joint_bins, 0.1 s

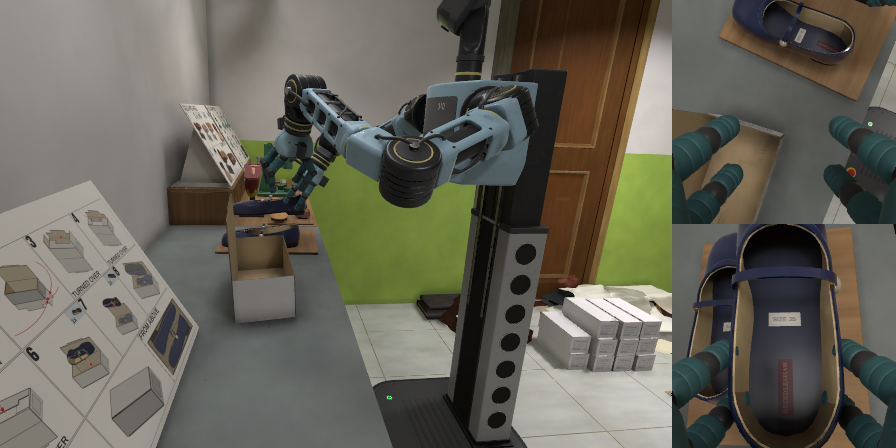R joints 35 62 -51 131 39 -74 157, 470 -202 115, 55 9 -83, -5 -99 -14, 59, tips 19 -36 131, 19 39 131, -19 34 131, -19 -32 131. L joints 63 31 -52 104 73 -92 84, 495 47 219, 17 -37 -91, -92 -38 -2, 56, tips 19 36 131, 19 -36 131, -19 -36 131, -19 36 131. Torso joints 682. Base. Camera 514 993 381, -14 -95 -26, -99 14 4

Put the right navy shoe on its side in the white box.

124 128 132 126 134 140 131 100 128 128 128 128 128 128 128 128 128 128 128 128 130 122 129 118 130 126 138 128 128 128 128 128 128 128 128 128 128 128 128 128 128 128 128 128
